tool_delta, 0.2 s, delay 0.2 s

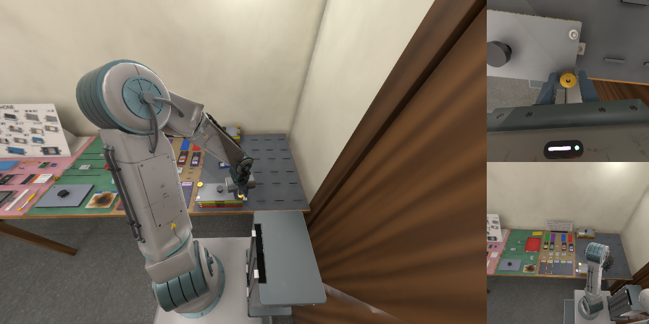R -12 623 374, 0 100 0, 98 0 22, 33. Base. Head -91 47. Camera 704, 0 74 68, 100 0 0

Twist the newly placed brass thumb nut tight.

R500500500500500396500 B500500500 E500500
